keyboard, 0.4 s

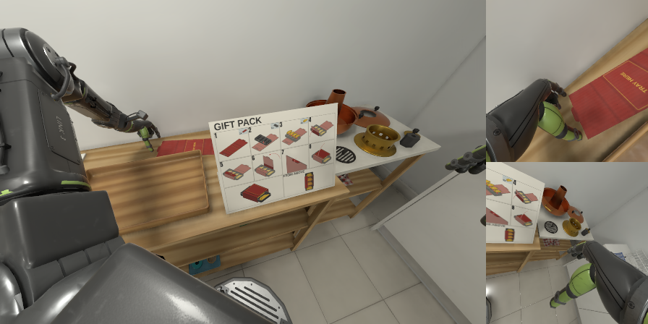R 387 230 154, 0 100 0, 40 0 92, 96, tips 15 -12 123, 21 106 124, 4 106 125, -13 107 122, -28 104 102. L -398 470 572, 17 99 0, 4 -1 -100, 57, tips 15 4 124, 15 -93 125, 6 -43 74, -10 -41 66, -22 -39 59. Base. Head 23 46. Camera 515, 0 73 69, 100 0 0

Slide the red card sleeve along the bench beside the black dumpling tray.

L> x24 thumb 2 -16 -17 index 0 7 -9
